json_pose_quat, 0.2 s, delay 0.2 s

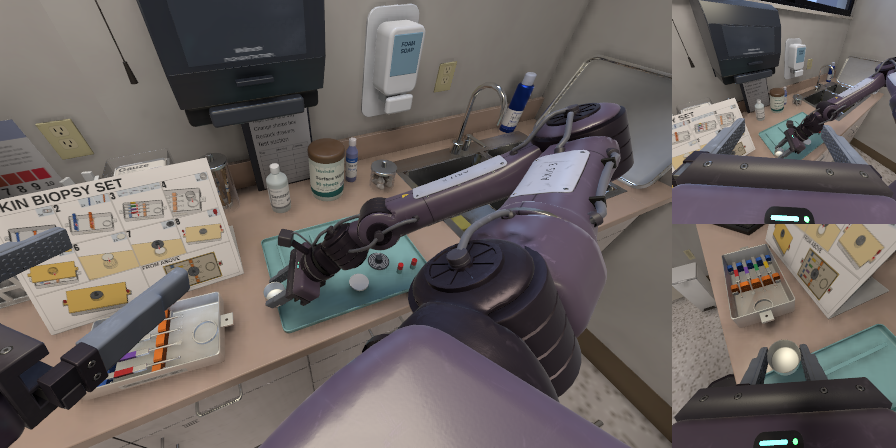R 406 -248 89, 56 45 -70, 62 -78 0, 44. L 328 -65 442, 33 -90 -29, -94 -33 -5, 110. Base. Head -53 45. Camera 102 -66 626, 43 -56 -71, -79 -61 0
{"right": {"position": [0.406, -0.248, 0.089], "rotation": [0.129, -0.870, -0.304, -0.367], "gripper": 0.044}, "left": {"position": [0.328, -0.065, 0.442], "rotation": [0.328, 0.647, -0.478, 0.495], "gripper": 0.110}, "base": [0.000, 0.000, 0.000], "head": [-0.917, 0.788]}

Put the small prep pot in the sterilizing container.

{"right": {"position": [0.462, -0.170, 0.090], "rotation": [0.143, -0.860, -0.332, -0.361], "gripper": 0.034}, "left": {"position": [0.330, -0.066, 0.442]}}
